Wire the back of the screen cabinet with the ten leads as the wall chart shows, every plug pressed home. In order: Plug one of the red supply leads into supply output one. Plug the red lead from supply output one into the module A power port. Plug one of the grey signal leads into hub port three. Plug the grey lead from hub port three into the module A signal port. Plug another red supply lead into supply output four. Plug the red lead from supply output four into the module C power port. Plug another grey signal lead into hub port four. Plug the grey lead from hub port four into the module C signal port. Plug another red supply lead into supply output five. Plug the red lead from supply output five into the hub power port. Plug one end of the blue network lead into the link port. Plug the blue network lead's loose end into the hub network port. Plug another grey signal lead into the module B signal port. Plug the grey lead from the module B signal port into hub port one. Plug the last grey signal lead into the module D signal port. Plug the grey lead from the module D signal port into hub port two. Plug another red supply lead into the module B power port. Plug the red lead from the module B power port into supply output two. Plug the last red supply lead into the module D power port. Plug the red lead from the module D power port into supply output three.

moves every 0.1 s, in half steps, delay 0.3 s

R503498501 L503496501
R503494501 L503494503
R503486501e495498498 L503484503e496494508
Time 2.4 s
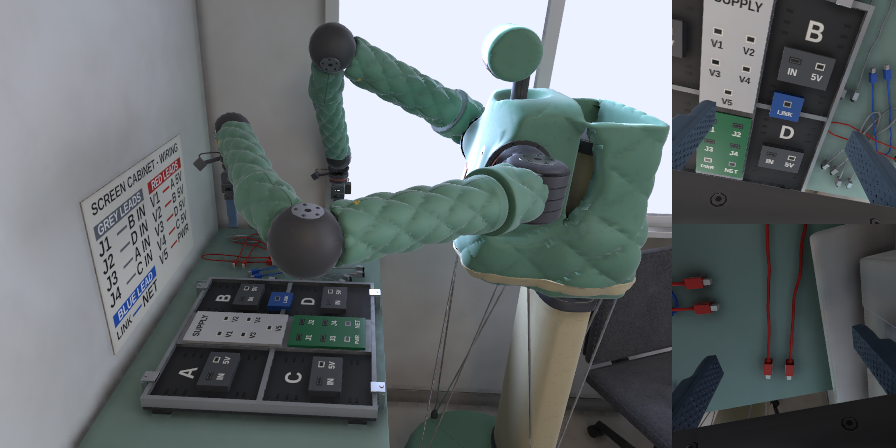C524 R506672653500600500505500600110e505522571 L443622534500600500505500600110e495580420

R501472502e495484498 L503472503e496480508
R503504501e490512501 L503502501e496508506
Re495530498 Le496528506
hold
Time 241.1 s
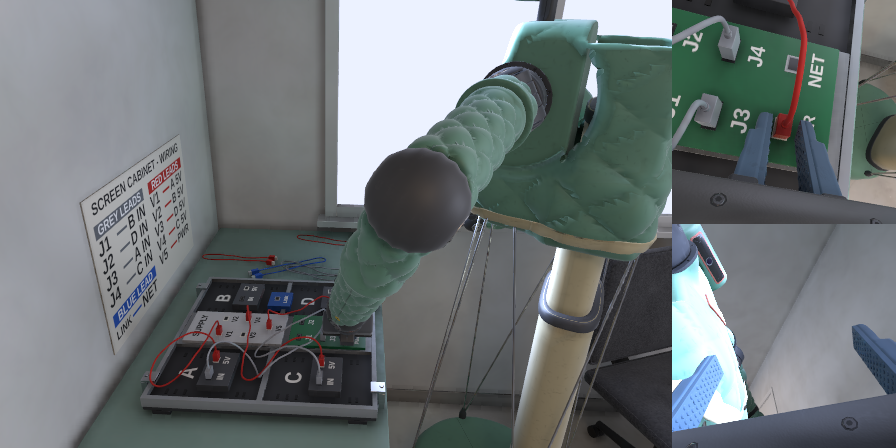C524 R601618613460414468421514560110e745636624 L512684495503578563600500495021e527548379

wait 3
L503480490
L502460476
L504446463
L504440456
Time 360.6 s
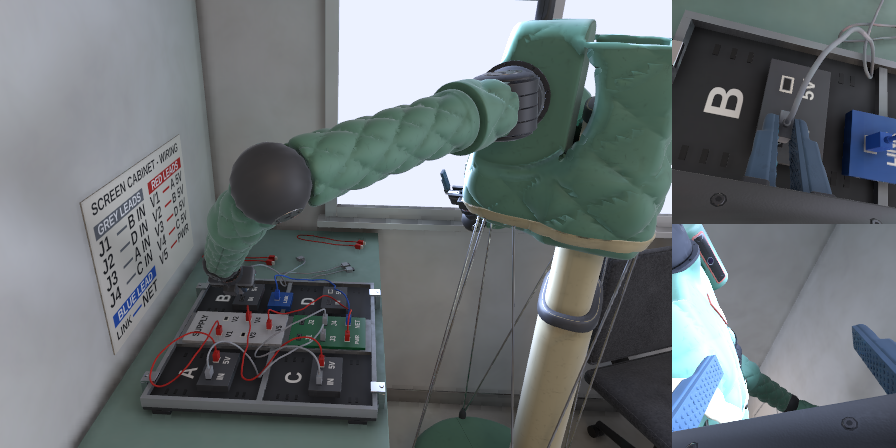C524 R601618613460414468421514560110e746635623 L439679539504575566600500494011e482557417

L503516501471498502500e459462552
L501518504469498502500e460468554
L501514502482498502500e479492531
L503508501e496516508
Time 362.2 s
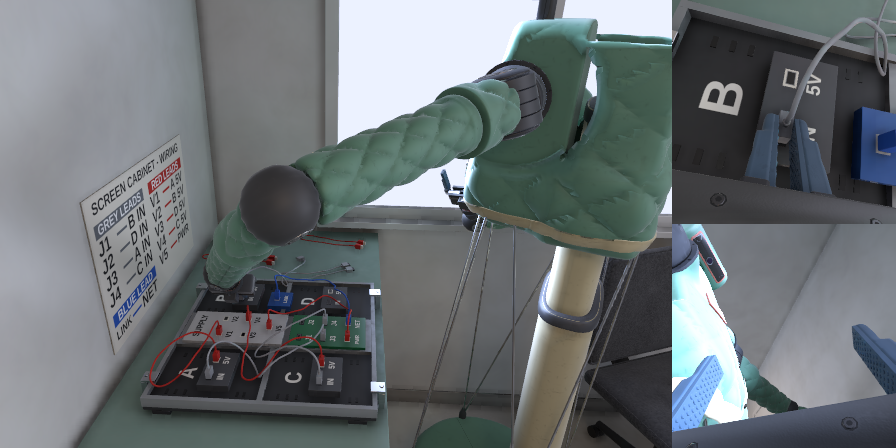C524 R601618614460414469422514560110e745636623 L439684539504573569600500494011e484565415

L502510499
L502508499
L502504499
hold
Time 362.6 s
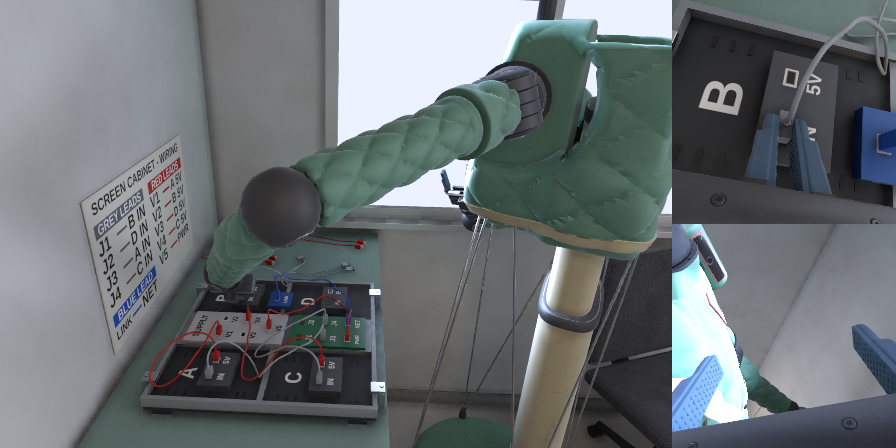C524 R601618613460414468421514560110e745636623 L439684539504573568600500494011e484566415

L502502499
hold
hold
L502502499496498501510
hold
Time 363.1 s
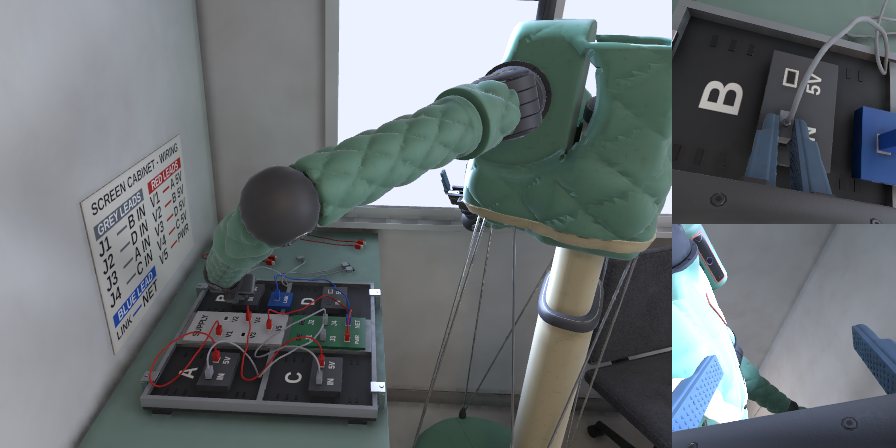C524 R601618613460414468421514560110e745636623 L439684539504573568600500494011e484565415

hold
hold
hold
hold
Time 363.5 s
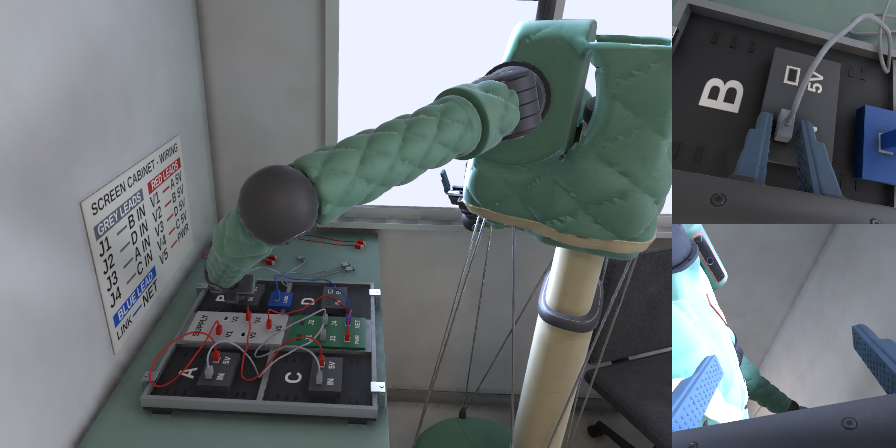C524 R601618613460414468421514560110e746636623 L439684539503574567600500495021e484565416

hold
hold
L504498501
hold
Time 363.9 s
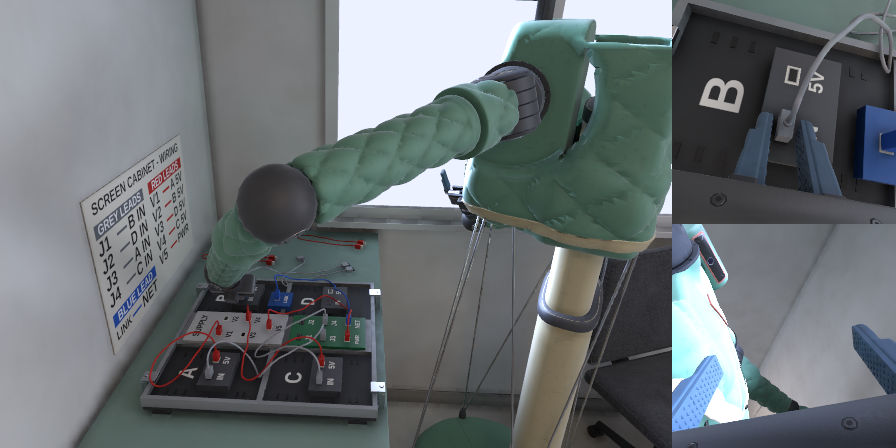C524 R601617613460414468421514560110e746636623 L439684539503574567600500495021e484564416

hold
hold
L502480487
L500462470
L499446456
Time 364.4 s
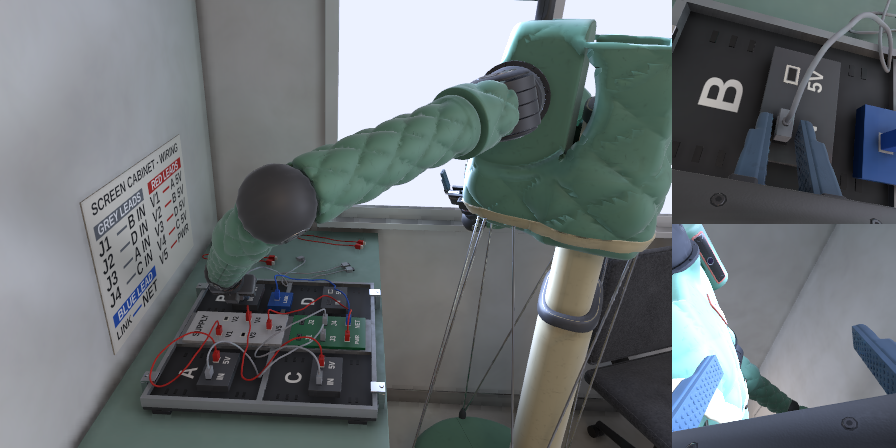C524 R601618613460414468421514560110e746636623 L439685539503574567600500495021e484564416

L501440453
L500434451
L499428456500502500500
L503424473501512508500
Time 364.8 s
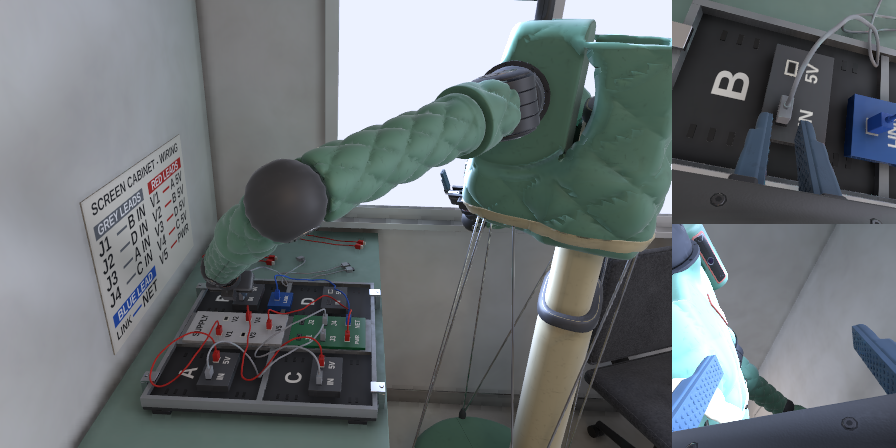C524 R601618613460414468421514560110e746635623 L439677532503574567600500495021e488561410

L508428497501524516500
L512446534504538530500
L516470564506550540500
L519482580507556544500
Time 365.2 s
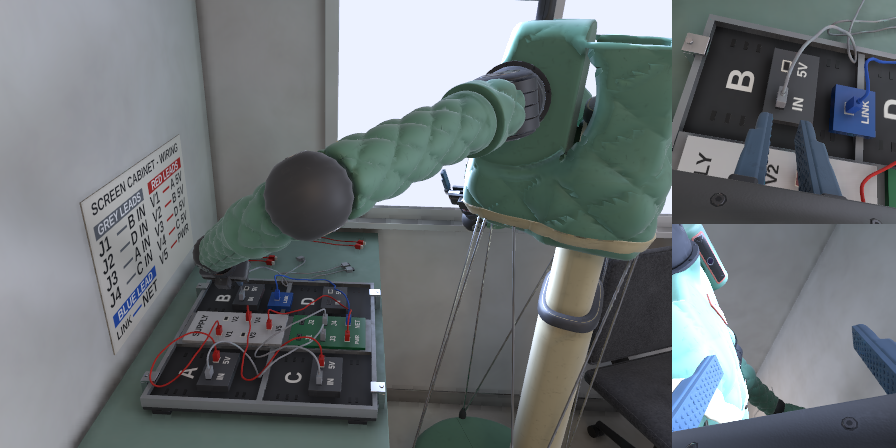C524 R601617613460414468422514560110e746636623 L439663525504574567599504490021e496555401

L521484584508560546500
L521482584508560548500e460510544
L521484579510556547500
L522482581511556549500
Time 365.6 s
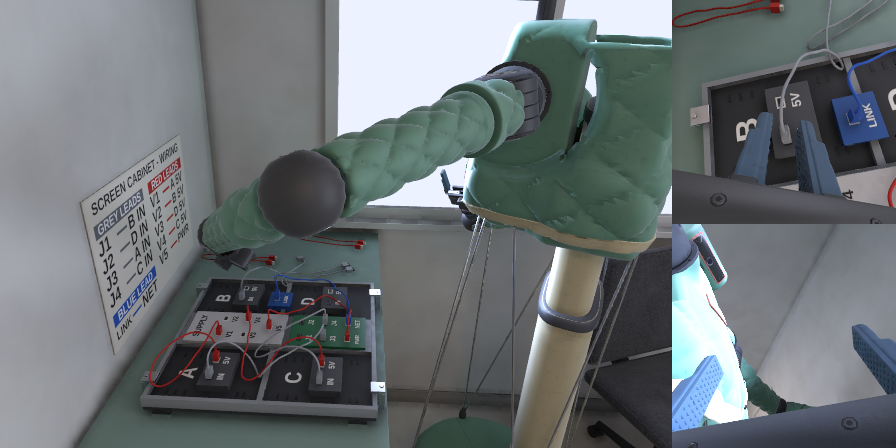C524 R601618613460414469421515560110e746636623 L441657537507573568585531457021e493556403

L522486581509558550500
L520488582509556550500
L521490584511556549540
L521494584511556549540
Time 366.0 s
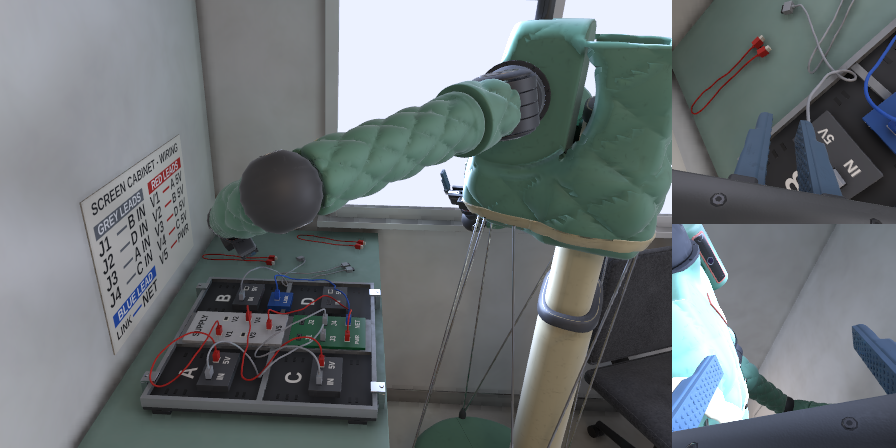C524 R601618613460414469421514560110e746635623 L445654554510572569546558433021e486558412

L518494583511556549540e462522562
L520498582512554547536e464522561
L521498584513556549500e465526565
L521502584513556550500e468530566
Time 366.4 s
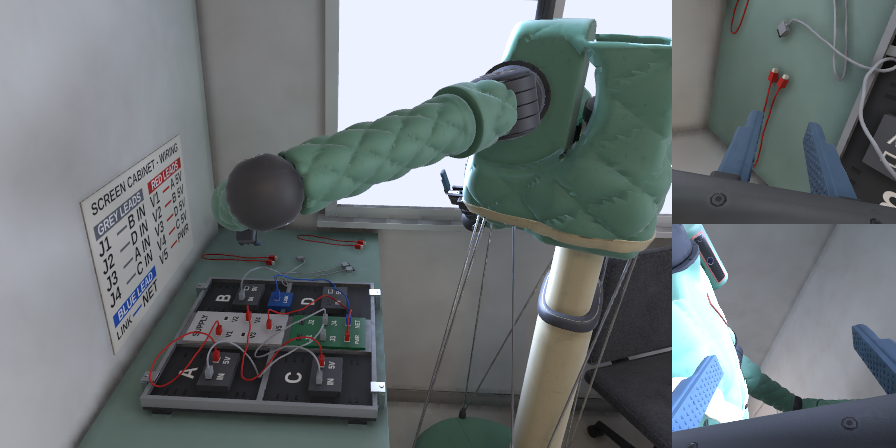C524 R601618613460414469421515560110e746635623 L448653571513571569494570429046e478563422

L521502586513556550500e467526571
L521506584513554549500e470528572
L521508586513554550500
L521510586513554550500
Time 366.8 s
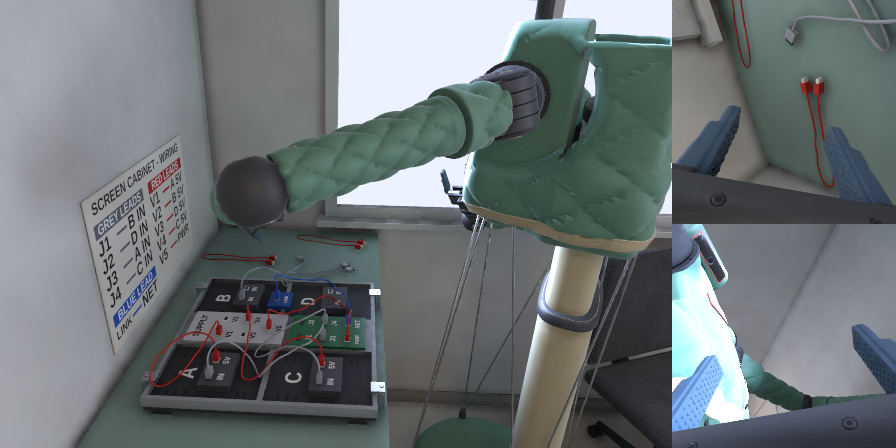C524 R601618613460414469421514560110e746635623 L452654588517570569445565448071e471567435

L521512586514554552500
L519510586516554552500
L521510584516552552500
L519514574515546548500
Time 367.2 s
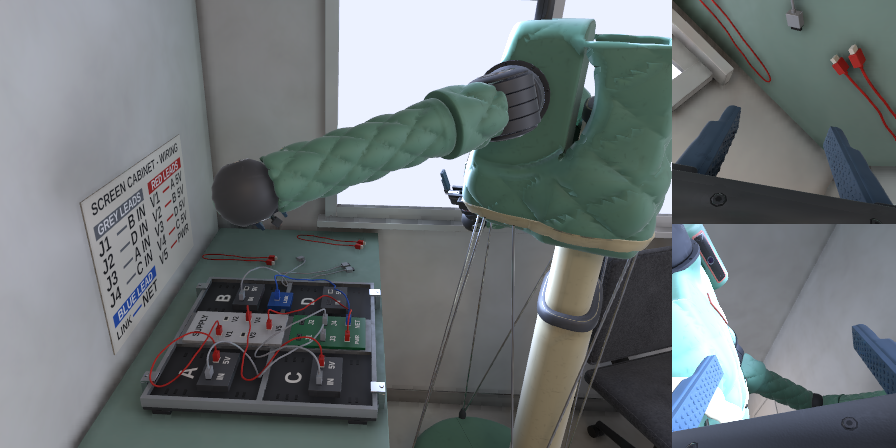C524 R601618613460414469421514560110e746635623 L456656605519570569411542481071e466573449

L516518564513542542500e490526567
L511530543507526527500e494524551
L507536519e500526532
L503528501e503520514
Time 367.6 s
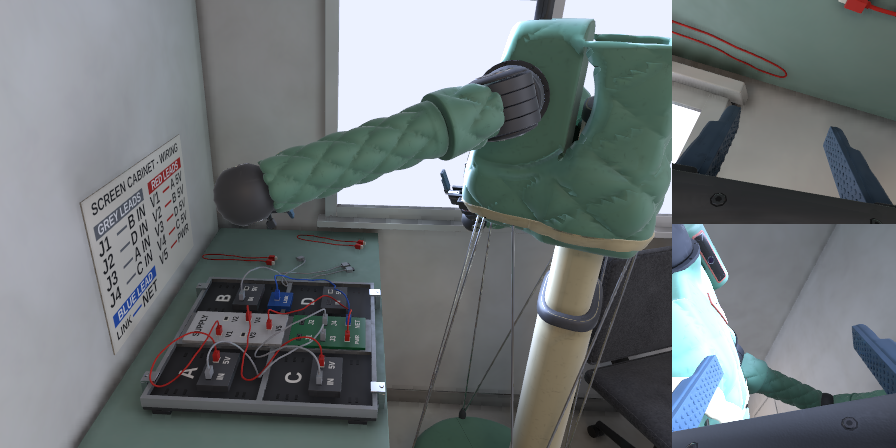C524 R601618613460414469421514560110e746635623 L459660622519570569402508518071e463579464

Le501510508
L502498499
L504498499500500500500
hold
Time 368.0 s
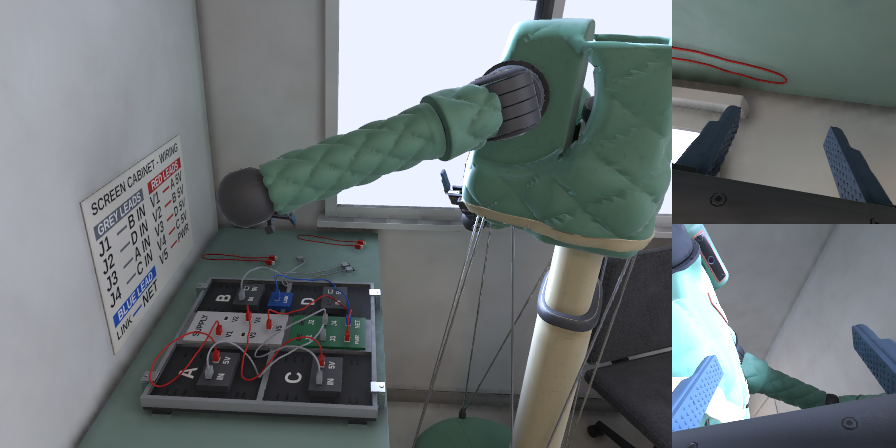C524 R601618614460414469421514560110e746635623 L460666626519570569403500526071e462584470

hold
hold
Le492482513
L502496499e486464520
Le482454527
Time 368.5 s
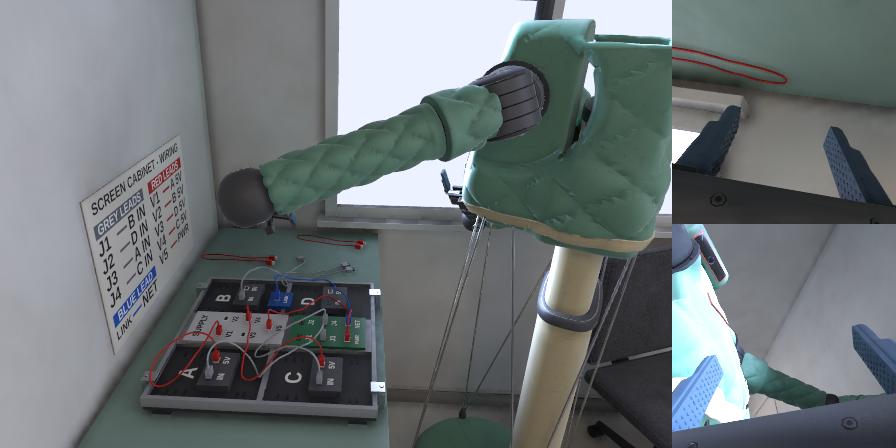C524 R601618613460414469421514560110e746635623 L460666626519570569403500526071e462584470

Le483454525
Le485458529
Le486460528
Le488458525
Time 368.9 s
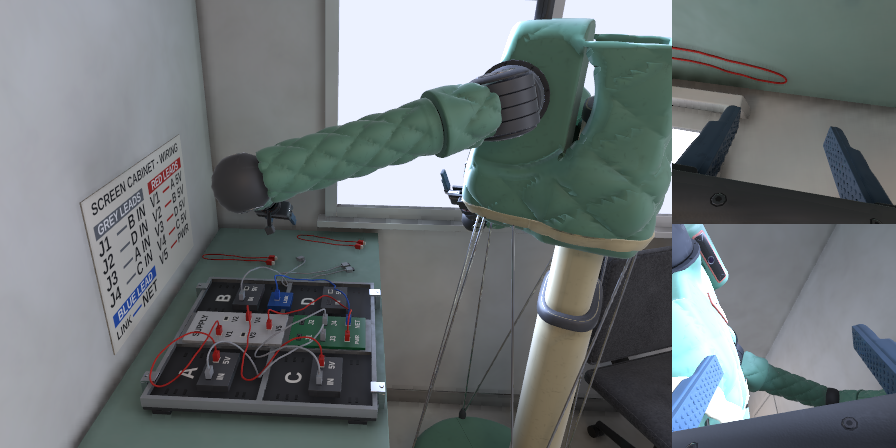C524 R601618613460414469421514560110e746635623 L460666626519569569403500526071e460577473

Le489464529
Le491470529
Le492470526
L502498499500500500460e493474523
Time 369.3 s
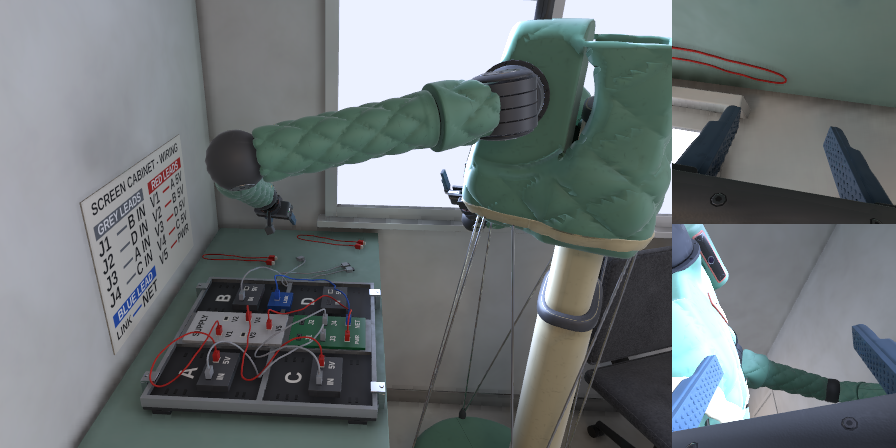C524 R601618614460414469421514560110e746635623 L460666626519569570403500526071e457567477

L508498499507498495500
L514502497516494490500
L519506493523486488500
L521506493529478486500
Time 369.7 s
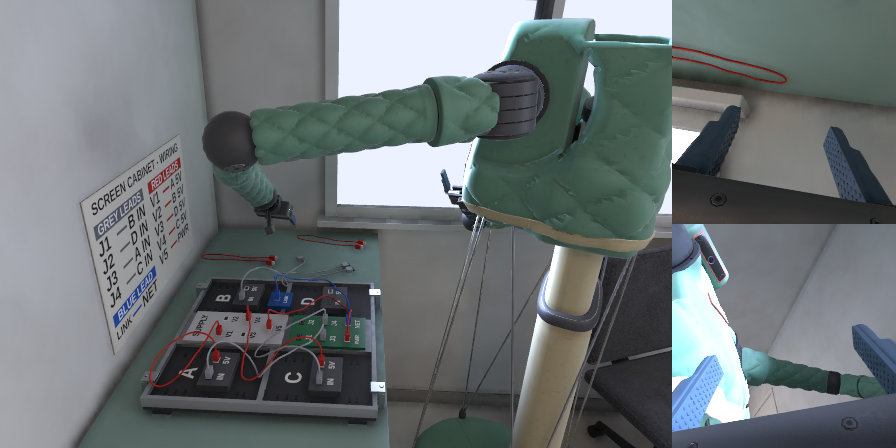C524 R601618614460414469421514560110e746635623 L460666626519569570403500526070e455559482

L525508491533474484500e544616432
L527516486533460484500
L527518486529448486500
L531520487517444488500e511528494
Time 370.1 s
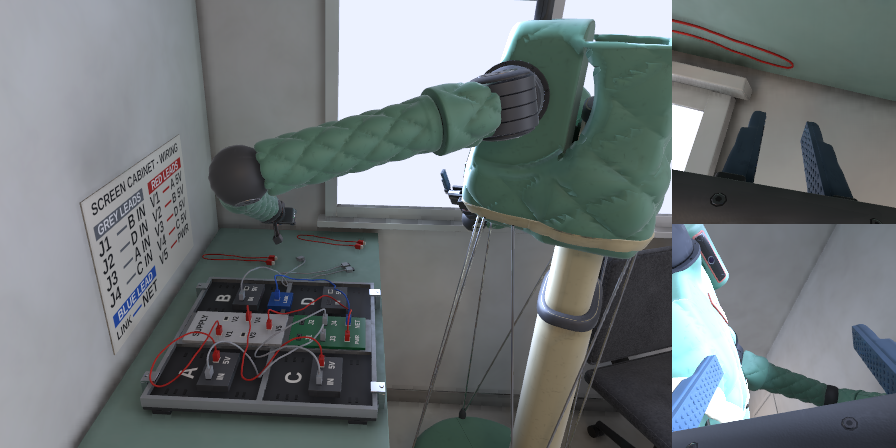C524 R601618614460414469421514560110e746635623 L463667626517557580402505518031e459573472

L528524484506444492500e492496526
L526528483490446495500e475468557
L527534480473450497500e468452583
L529536475459454497500e468450596
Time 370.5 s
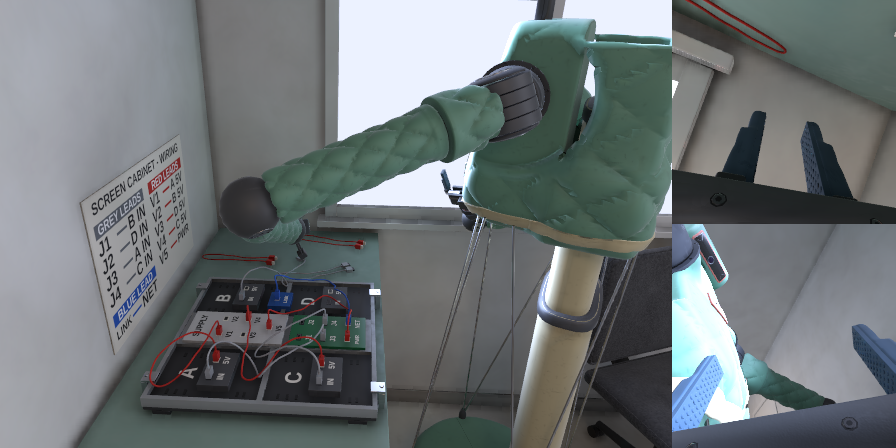C524 R601617613460414468422514560110e746635623 L468671623494541591402514487031e465586464

L529536473448462497500
L526542476448472497500
L510548492468486499500
L501554504
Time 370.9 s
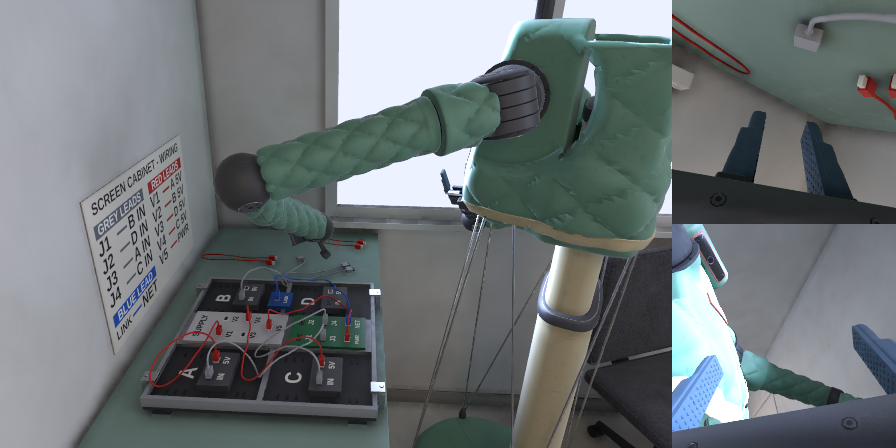C524 R601618614460414469421514560110e746635623 L474679618462557573415510448031e459579477

L496548506496498499500
L495536504
L495530504
L499526503
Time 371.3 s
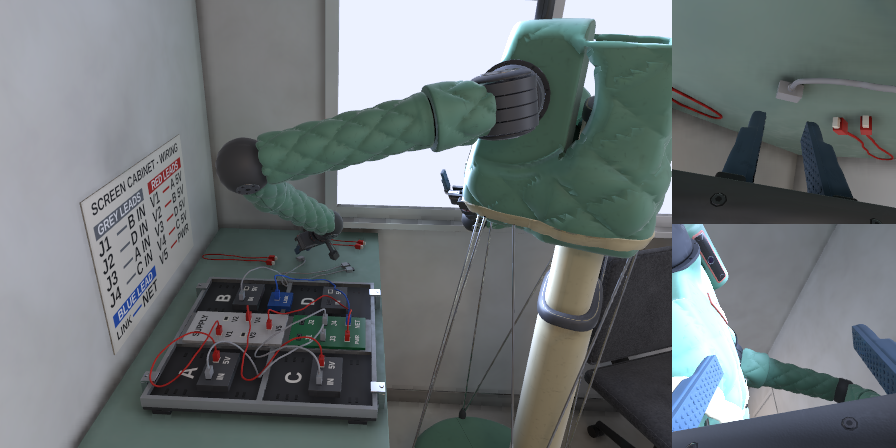C524 R602618614460414469421515560110e746635623 L475689616457570557420500440031e457575493

L501512502
hold
hold
hold
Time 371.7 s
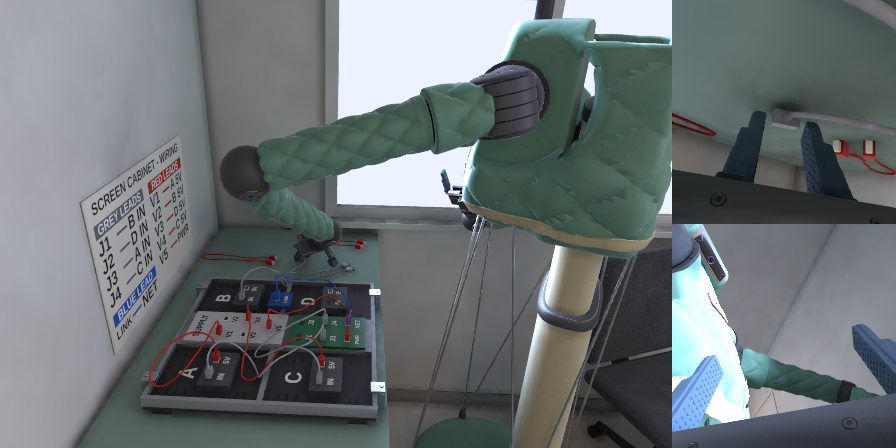C524 R601618614460414469421514560110e746635623 L475696618457571556420500439031e458580496

hold
hold
L499498496
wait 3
L501496497500500500469
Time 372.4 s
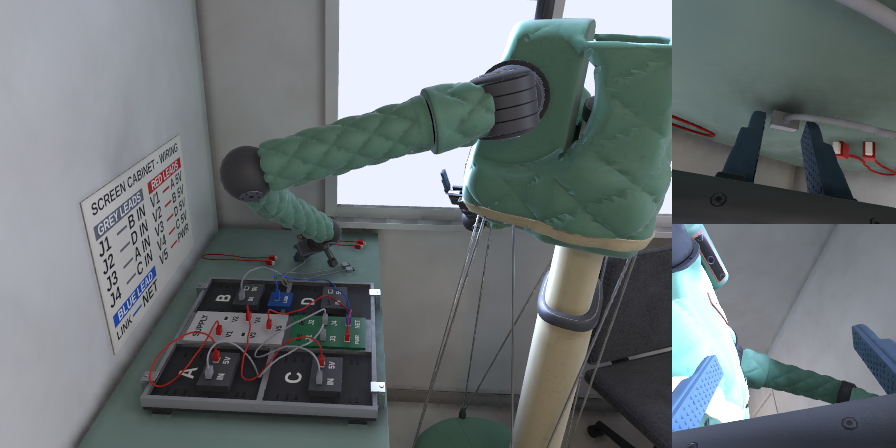C524 R601618614460414469421514560110e746635623 L474697618457571556420500439031e458580496

hold
hold
L502498499
hold
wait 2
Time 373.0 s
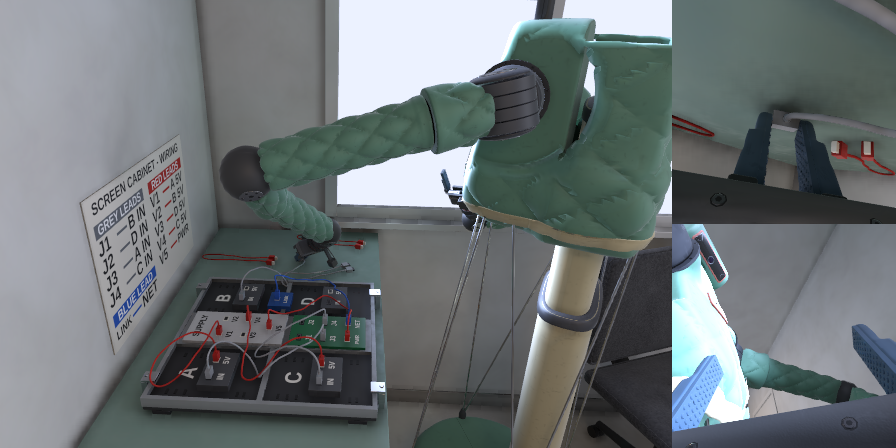C524 R601618614460414469421514560110e746635623 L474696618457571556420500439021e458580496

hold
L501478497
L501454496
L494426487
L493414473e487434469
L490406446494494494500e490432436
L493412420485486486500e495430425
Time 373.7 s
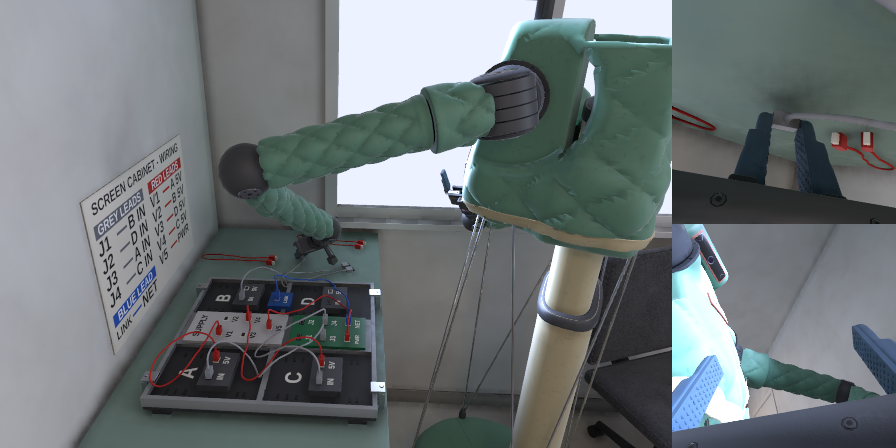C524 R601618614460414469421515560110e746635623 L474692617457571556420500439021e457577495

L497428393475480477500e498420422
L504446378469476473500e506438413
L507454368465472468500e511444411
L509456368467472465500e516442412
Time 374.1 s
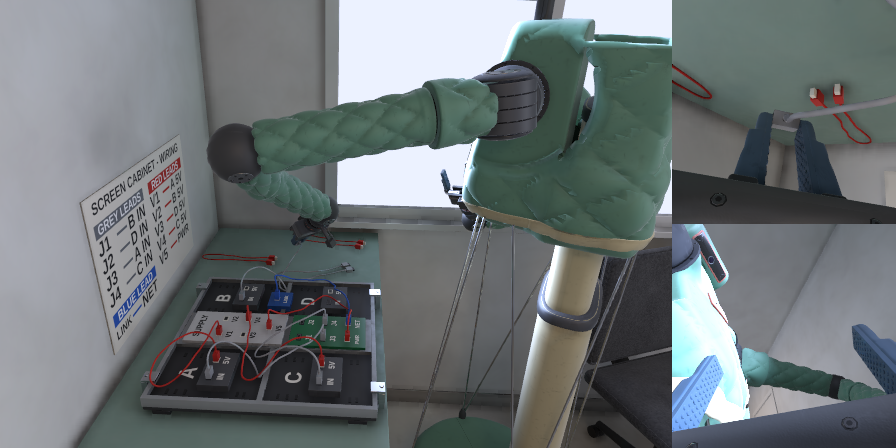C524 R601618614460414469421514560110e746635623 L472675607458575551423500436021e456564483

L508456372470472464500e525462402
L509462368472472461500e533470393
L514468364473472459500
L513470366475472458500
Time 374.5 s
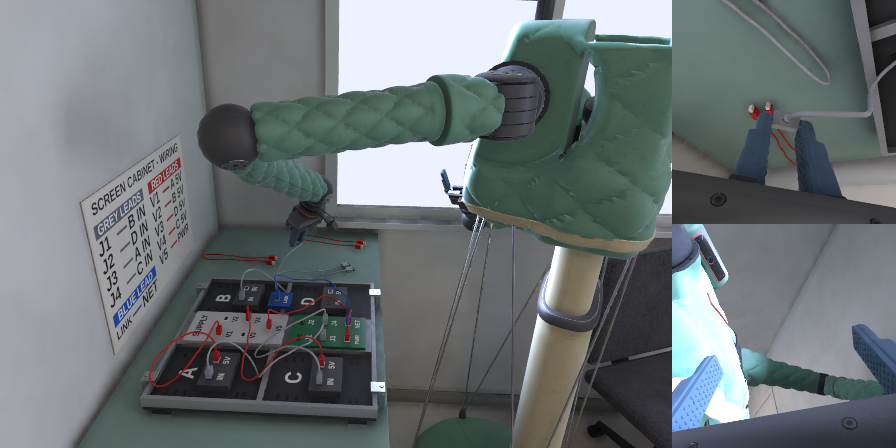C524 R601617613460414469421514560110e746635623 L473665582469591527436500423021e458551464

L514482364475472458500
L514488364478470455500e555504396
L515496368480472456500e562522394
L515502366482472455500
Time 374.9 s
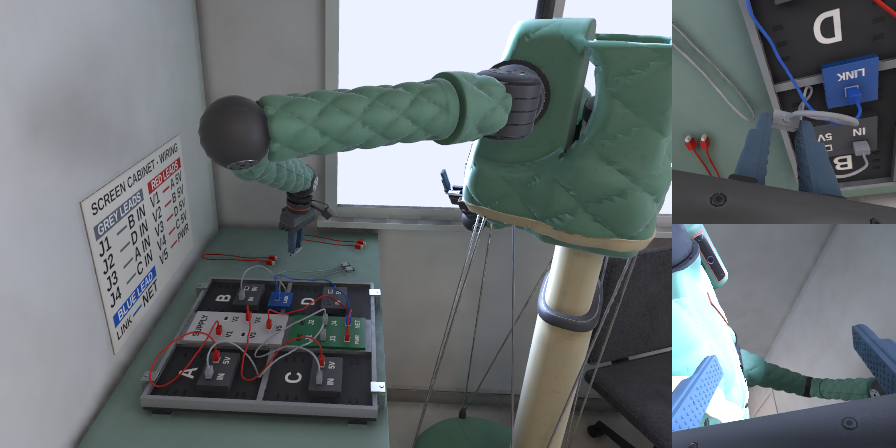C524 R601618613460414468422514560110e746635623 L475658556492600506452501412021e466545442

L515504368486472454500
L514510375489472455500
L515512378491474455500
L514516389492476458500
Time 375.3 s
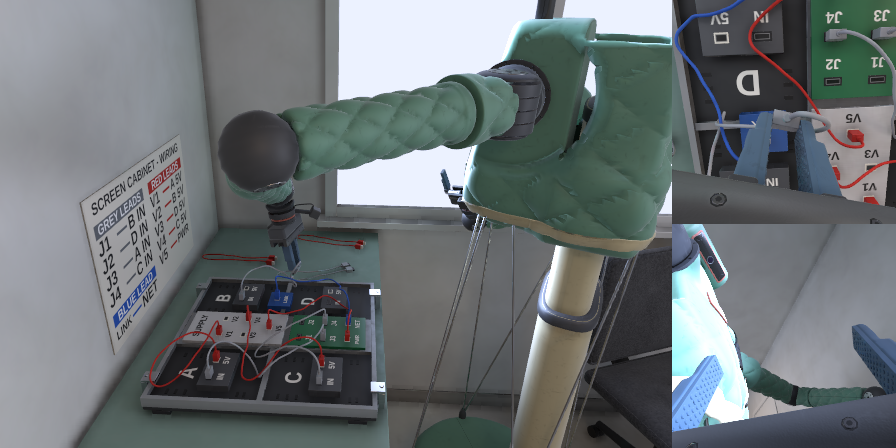C524 R601617613460414468421514560110e746635623 L477657532519598494468501405021e479547420

L512530418495482468500
L507548447497488480500
L502558476
L501564491
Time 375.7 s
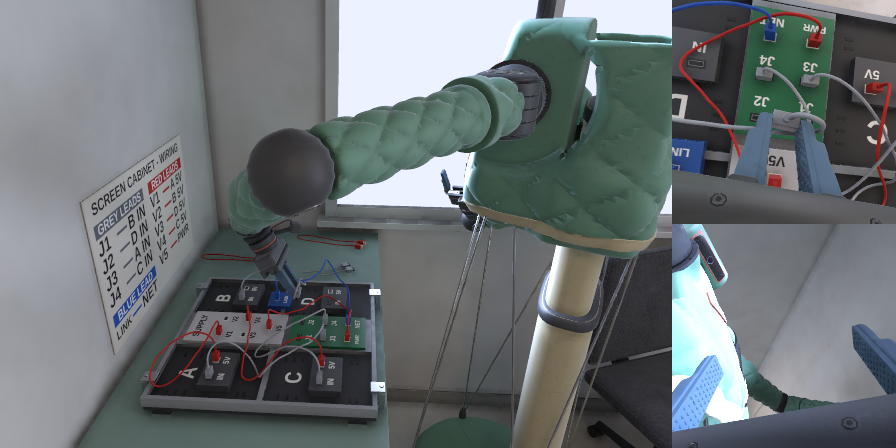C524 R601617613460414468422514560110e745635623 L480660504553585495489501401021e491550405

L503558501
L504548501
L504528499
hold
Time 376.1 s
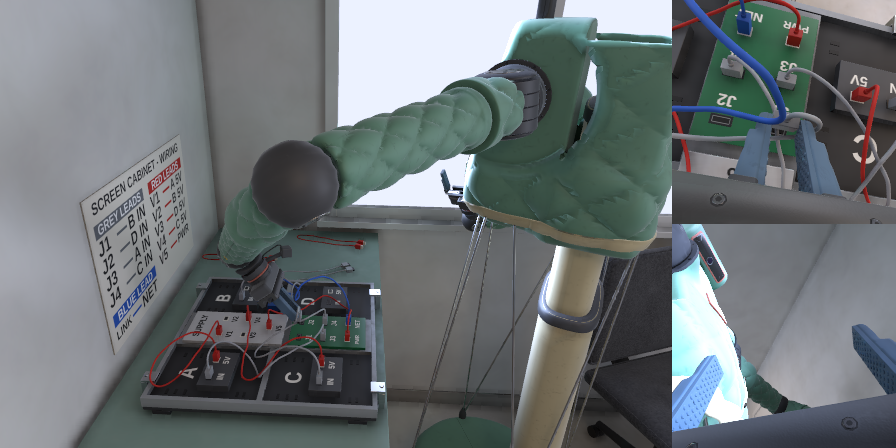C524 R601618613460414468422514560110e745635623 L481670496561579497495501400021e490553406

hold
hold
hold
hold
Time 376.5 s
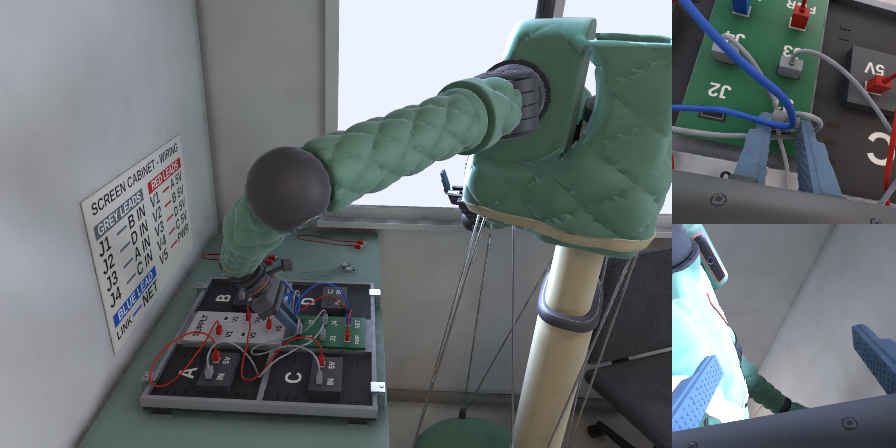C524 R601618613460414468421514560110e745635623 L481679496560580497494501400021e489556408

L501496504
L502496506
hold
hold
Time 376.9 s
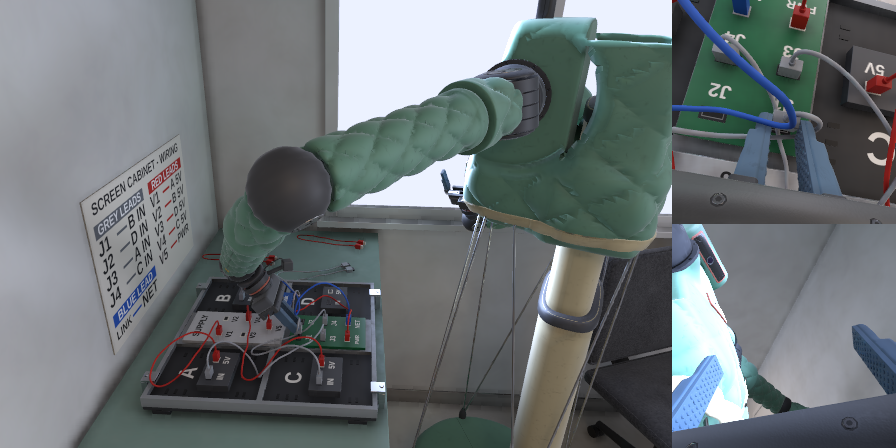C524 R601618613460414468421514560110e745635623 L481679496560580497494501400021e489556409

hold
hold
L504508499499500515500
L504516499499500528500
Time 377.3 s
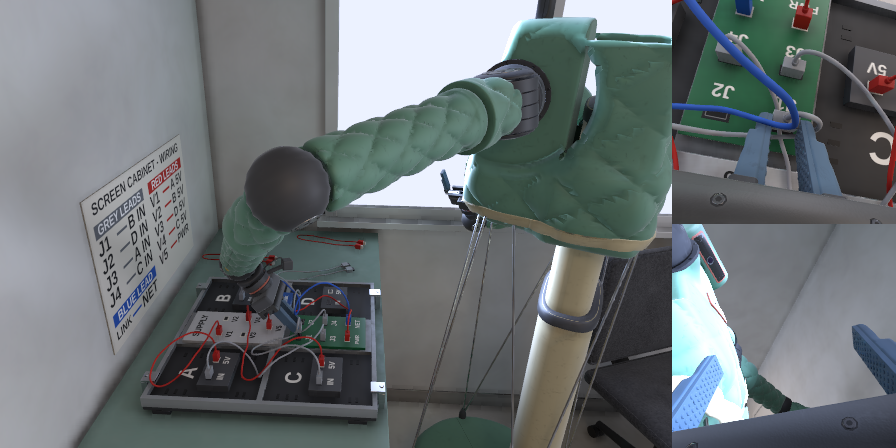C524 R601618613460414468421514560110e745635623 L481679497560580497494501400021e488556409

L504514501500500523500
L504510501
L509508501500500500500
L511506500501500496500
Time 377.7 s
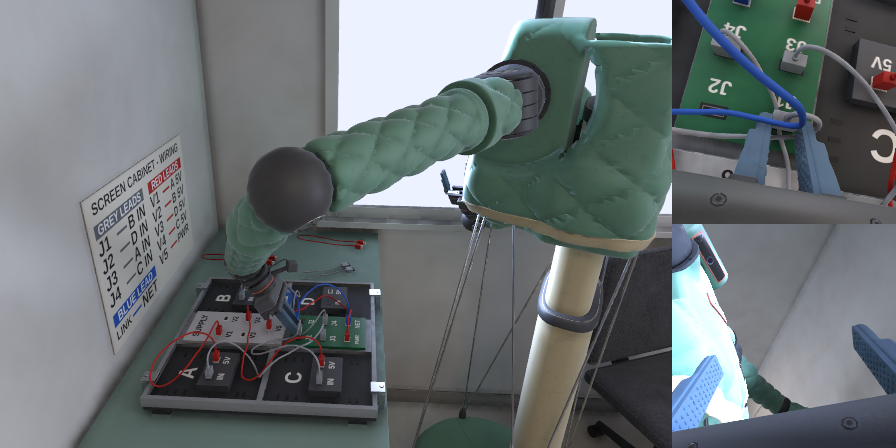C524 R601618613460414468421514560110e745635623 L481680496555583497494500400021e490556407

L509508501500500487500
L505512502500498481500
L499512504500498481500
L496514506499500485500
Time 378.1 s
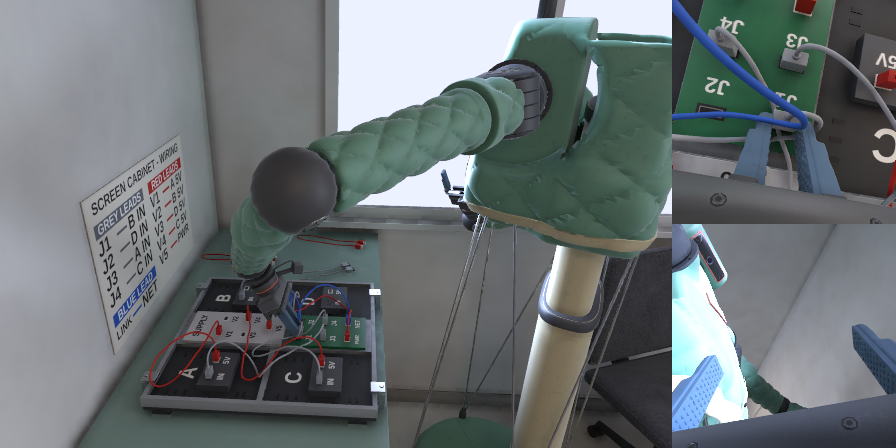C524 R601618613460414468421514560110e745635623 L482681496550586496494499400021e490556407

L498514505
L497514503502498499500
L504514501
L508514499
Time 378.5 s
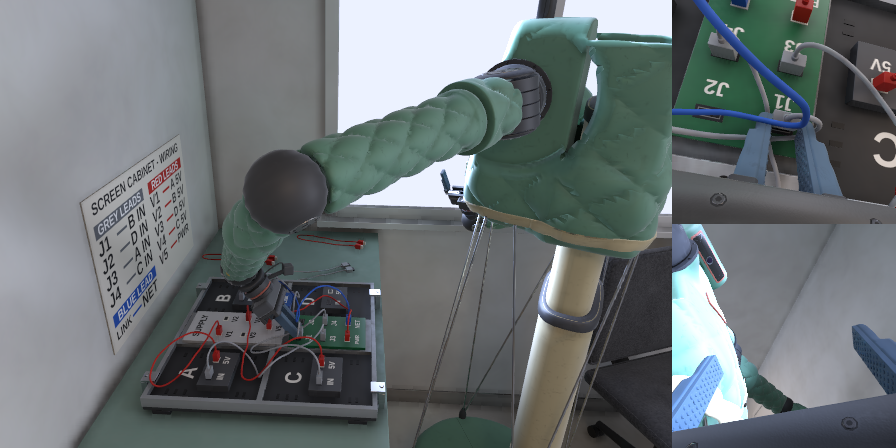C524 R601618613460414468421514560110e745635623 L481682496562579495494499400021e486558411

L513512500
L513514502
hold
L511512502
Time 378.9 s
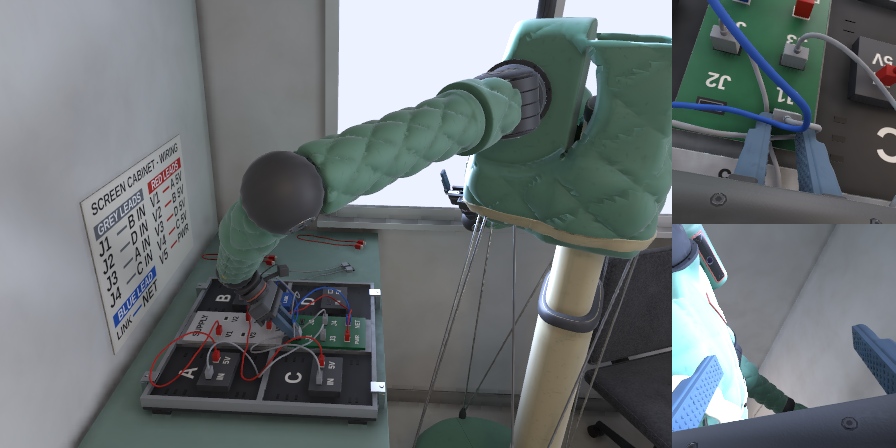C524 R601618613460414469422514560110e745635623 L480683496563578496494499400021e486559412

L511508502
L511504502
hold
hold
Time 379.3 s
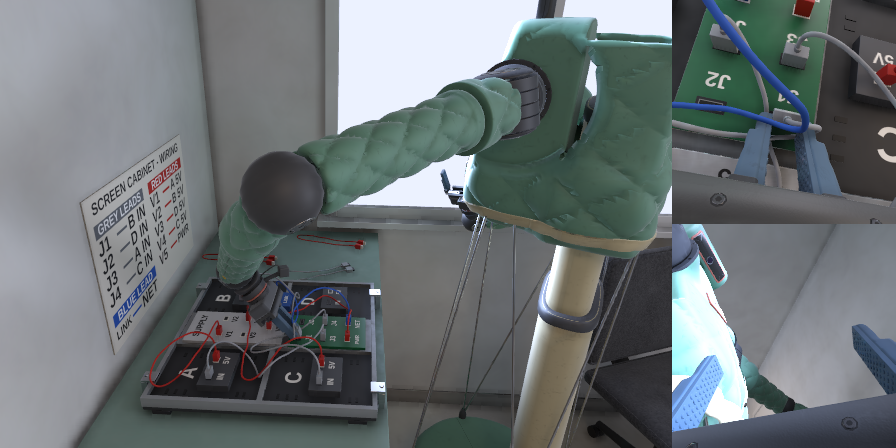C524 R601618613460414468421514560110e745635623 L480683496563578496494499400021e486559412

L511492502
L511482502
L507474502
L504474501
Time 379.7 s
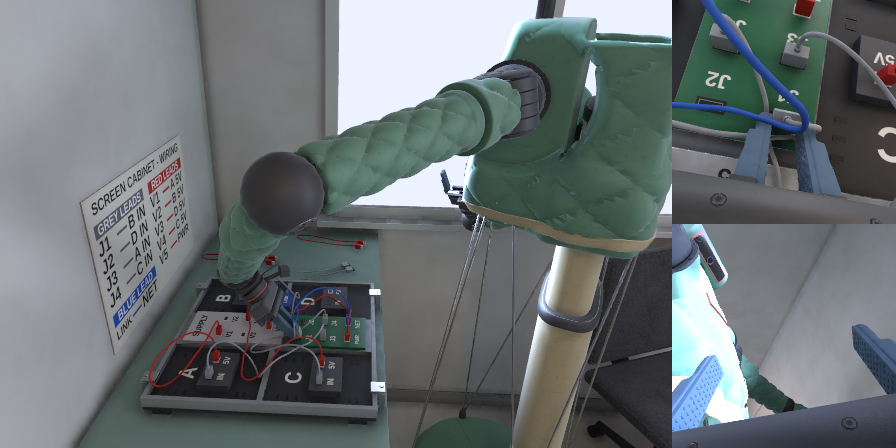C524 R601618613460414468421514560110e745635623 L480683496562578496494500400021e486559412

L502482499
hold
hold
hold
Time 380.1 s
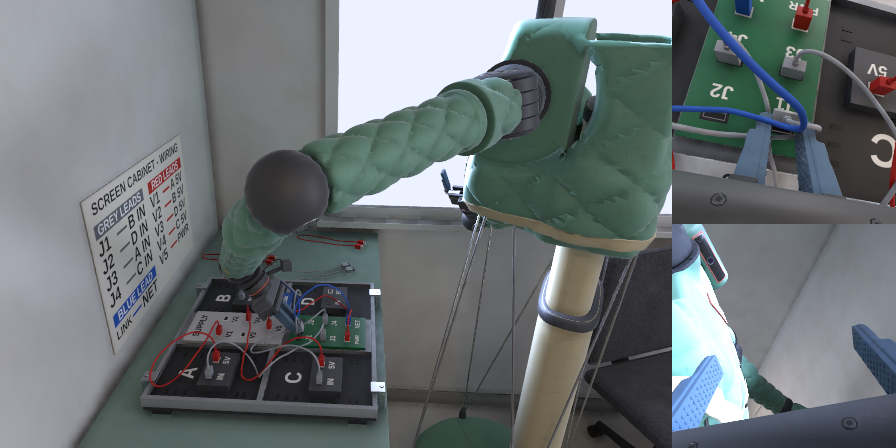C524 R601617613460414468421514560110e746635623 L481679497562578496495500400021e488557410

L501496502500500511500
L501496502501500521500
L500496500502500531500
L500496500502500535500
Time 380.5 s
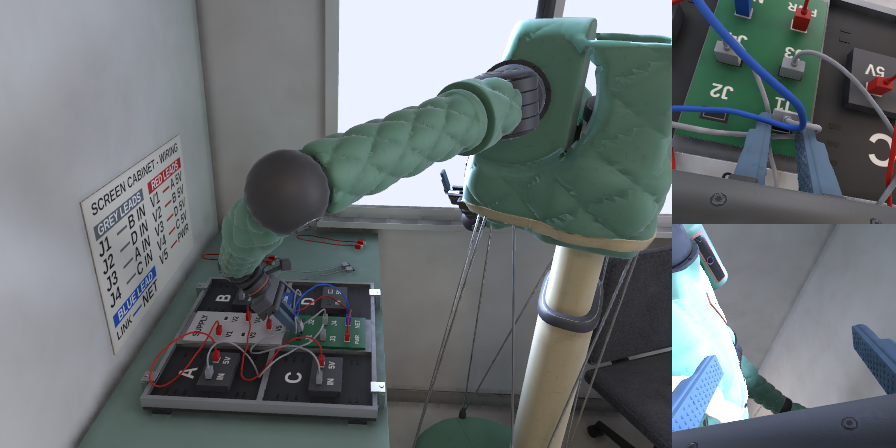C524 R601617613460414468421514560110e745635623 L481679497562578496495500400021e488557409

L498496501502500535500
L499498503503502527500
L499498503501500515500
hold
